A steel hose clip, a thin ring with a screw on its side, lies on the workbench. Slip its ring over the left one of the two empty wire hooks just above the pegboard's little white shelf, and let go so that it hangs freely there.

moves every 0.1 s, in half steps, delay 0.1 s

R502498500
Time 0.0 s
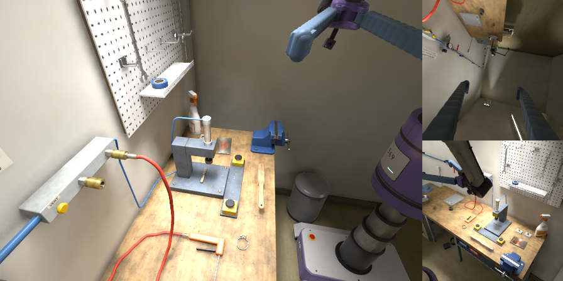C538 R559527326469507405595508470190e648427407

R498510502
R493530503502500498496
R483558506507502495500
R478582509509502495480
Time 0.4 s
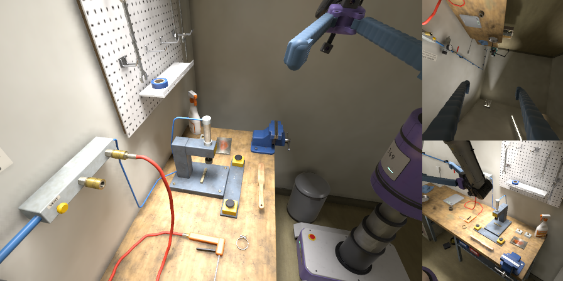C538 R558532326469509405595507469186e645428408

R474600510509502495500
R470610512511502494476
R470614512513502492500
R474612512513504492477
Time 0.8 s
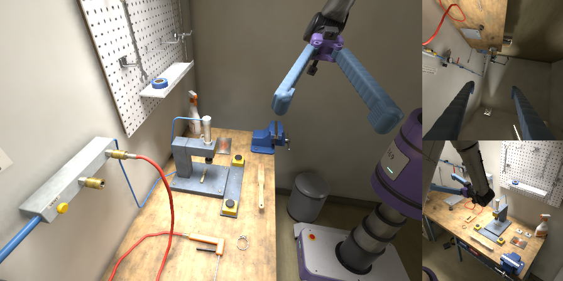C538 R552555329469516406595505469146e630437413

R474612512513504494500
R472614512513504494477
R470614512513504492500
R472610512513504492476
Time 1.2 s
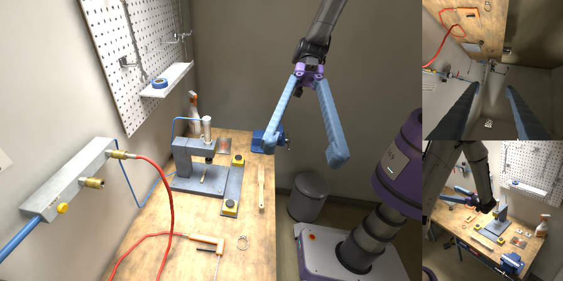C538 R545580331468524408595503468108e613449418

R474612512513504494500
R472612512513504494476
R472614512513504494500
R474612512515506496488
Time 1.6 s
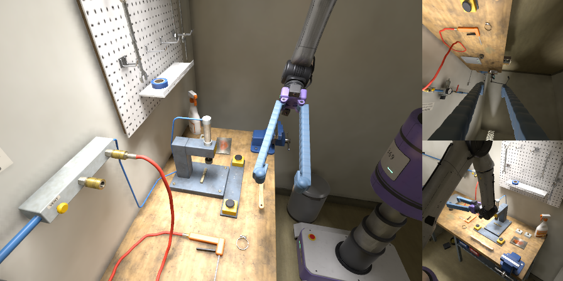C538 R539606334468532411594501467068e598464421

R474610512515506496500
R474612512513506494500
R472612512513506494500
R472614512513506496500
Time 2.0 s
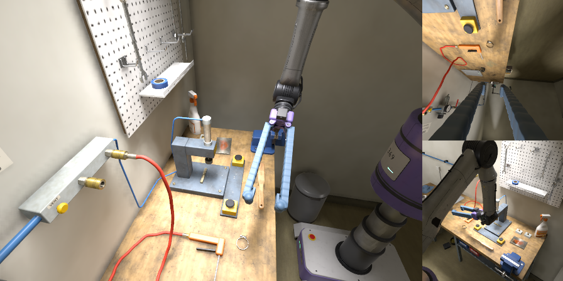C538 R533632337468541415593500464060e586480422

R476608511513504496500
R480598509513504496500
R485580508510506497500
R491558505508504499500
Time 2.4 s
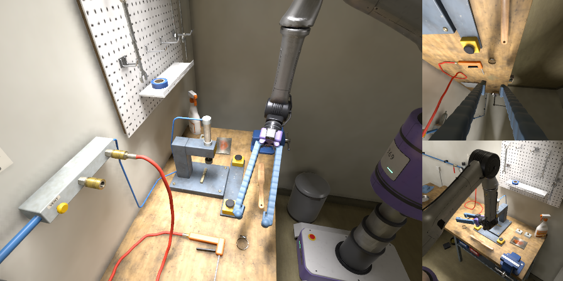C538 R527656339468547418593499463060e576496422

R495534503
hold
R502498498
R502496498502502500500
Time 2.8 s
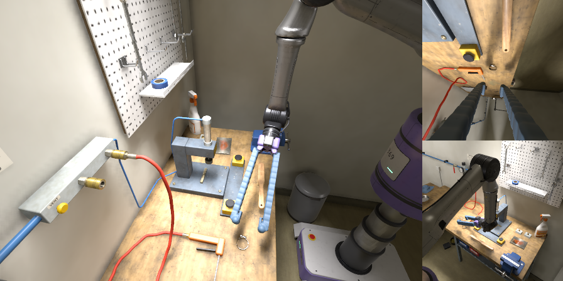C538 R526662340467549420592500462060e573502422

R502496500
hold
R498506498
R493524491
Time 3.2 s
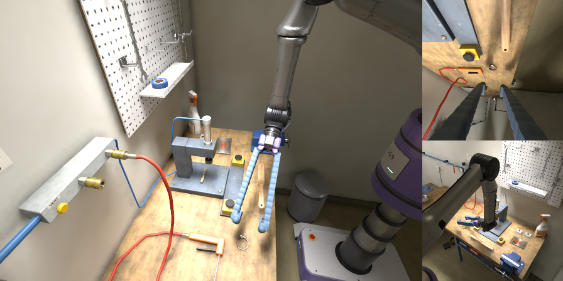C538 R526662340466550420592500461060e574501421

R488542484
R484552482
R486556482
R490558486502502500500
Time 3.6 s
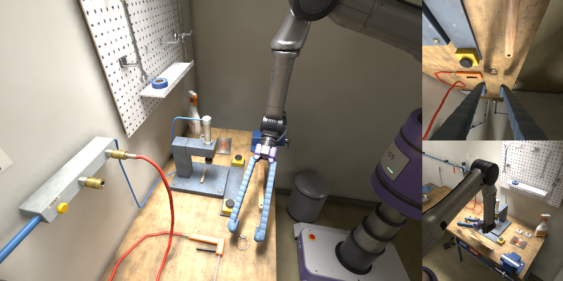C538 R523673336467550420592500462060e569510419

R493550493
R499538496
R502522498
hold
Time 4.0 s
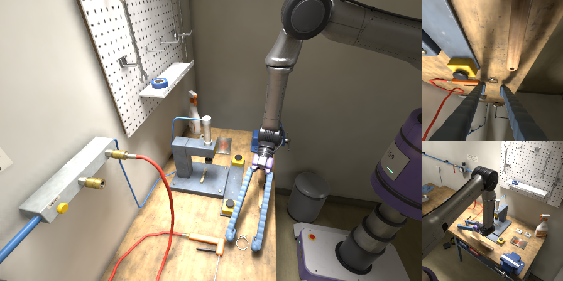C538 R522684335467550420592500461060e565522417

hold
hold
hold
hold
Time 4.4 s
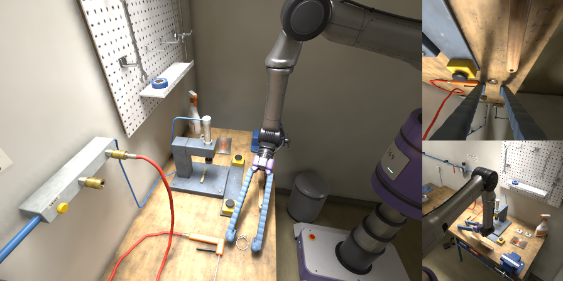C538 R522684335466550421592500461060e565522417

hold
R502494498
hold
hold
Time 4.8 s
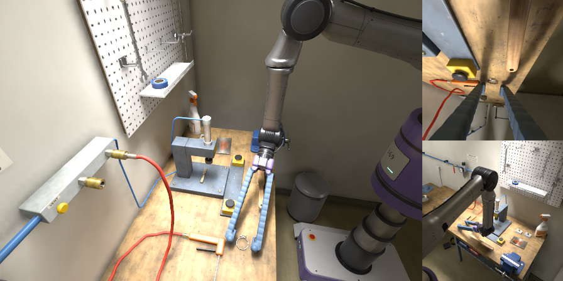C538 R522684335466551421592500461060e565522417

hold
R502504500
R502512502498500500500
R502514502
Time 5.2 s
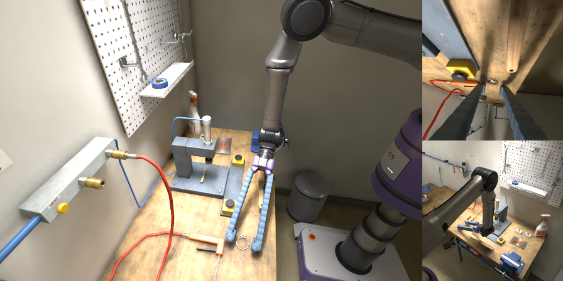C538 R522685335466550421592500461060e565522417

R502510500
R502504498
hold
hold
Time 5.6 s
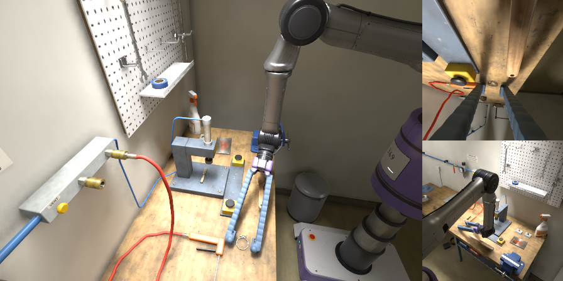C538 R522686335466550420592499461060e564525418

R502502498
R502500498500500500490
R502500498500500500490
R502500498500500500490
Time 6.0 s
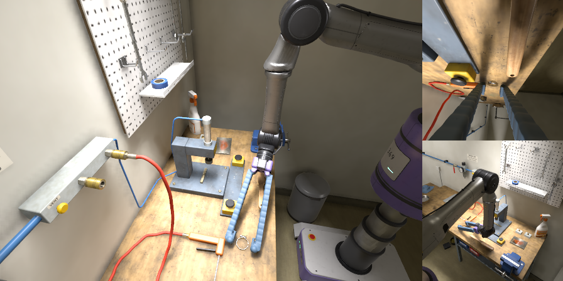C538 R522686335466550420592499461054e564525418

R502500498500500500487
hold
hold
hold
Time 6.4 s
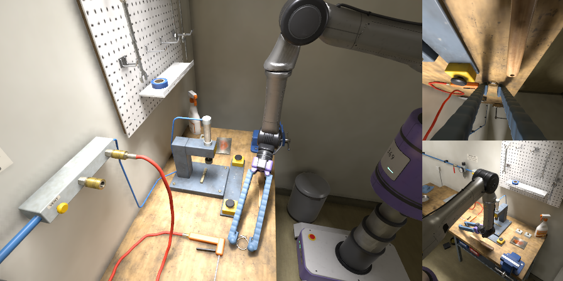C538 R522686335466550420592499461039e565525418

hold
R500482502504496503500
R499460508507490505500
R497430518513482508500
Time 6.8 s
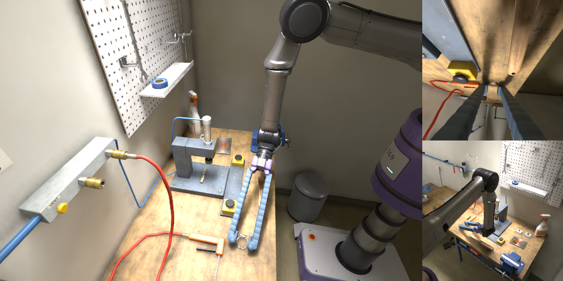C538 R521684336467551420593501463039e565523418

R494410529517478510500
R490398543520476513500
R490394555524474516500
R489392561526474516500
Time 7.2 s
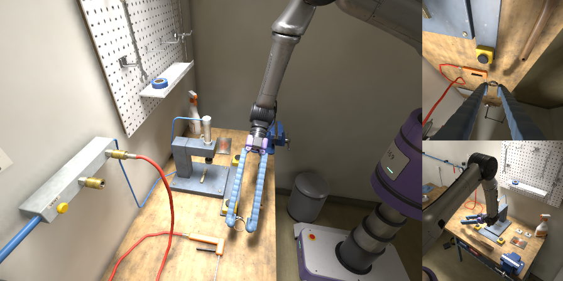C538 R519665344475559423597514479039e573501418

R489392565526474518500
R487396565526474518500
R486396569526474518500
R488396567526474518500
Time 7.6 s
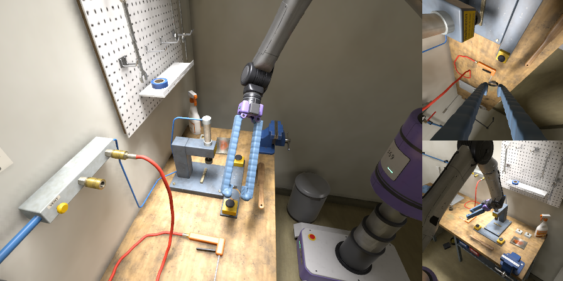C538 R516642358480570432596529502039e588476418

R486394569528476518500
R486396569528476518500
R486396569528476518500
R484398570530476516500
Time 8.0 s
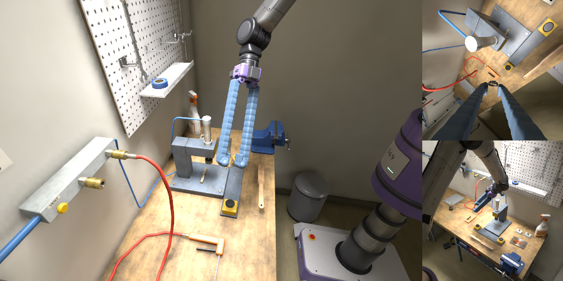C538 R513620373481580443588540526039e603457415

R482398572530476516500
R478400572532476519500
R473406575534474519500
R467410576534474519500
